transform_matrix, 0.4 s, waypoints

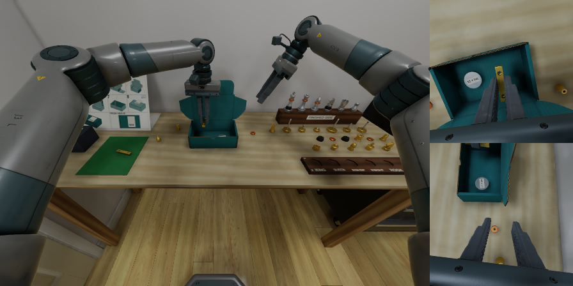R 759 -205 190, 5 44 -90, 99 -12 0, 40. L 689 44 117, -1 1 -100, 9 100 0, 12. Base. Head 0 40. Camera 142 -2 452, 76 0 -65, 0 -100 0
right matrix: 0.110 0.993 0.049 0.759 0.892 -0.120 0.436 -0.205 0.439 -0.004 -0.899 0.190; gripper: 0.040
left matrix: -0.996 0.092 -0.009 0.689 0.092 0.996 0.006 0.044 0.009 0.005 -1.000 0.117; gripper: 0.012
base: 0.000 0.000 0.000
head: -0.001 0.701

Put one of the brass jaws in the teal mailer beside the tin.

right matrix: 0.110 0.993 0.049 0.759 0.892 -0.120 0.435 -0.205 0.438 -0.004 -0.899 0.190
left matrix: -1.000 -0.010 -0.001 0.699 -0.010 1.000 -0.001 0.020 0.002 -0.001 -1.000 0.101; gripper: 0.007
head: -0.002 0.700
